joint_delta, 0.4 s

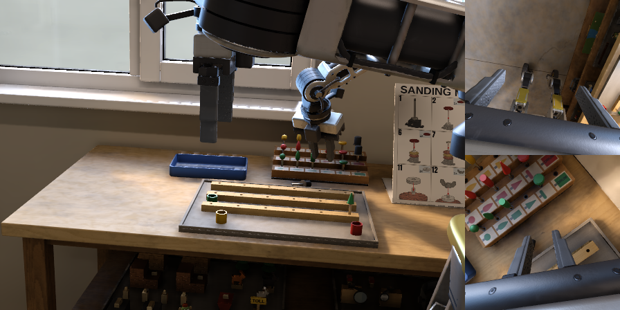R joints 46 95 -80 103 -120 74 -48, 250 -592 96, -18 -44 -88, -93 37 0, 30. L joints 101 27 -86 104 -79 96 -102, 398 64 314, 0 0 -100, 0 -100 0, 110. Torso joints 461. Base. Camera 259 846 502, 14 -95 -28, -99 -16 4

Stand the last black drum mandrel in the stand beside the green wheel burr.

R516439532380594595616500 B500500500
